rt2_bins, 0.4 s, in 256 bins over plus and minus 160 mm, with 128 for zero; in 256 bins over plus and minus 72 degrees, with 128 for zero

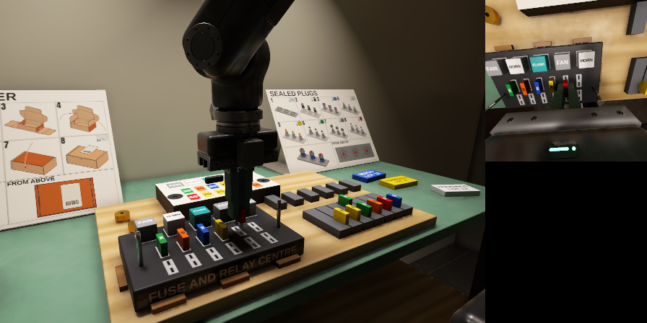R 429 209 89, 0 0 -100, -3 -100 0, 8. Camera 71 415 270, 83 -50 -25, -51 -86 0

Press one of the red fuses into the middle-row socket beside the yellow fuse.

0 128 128 110 128 128 128 255
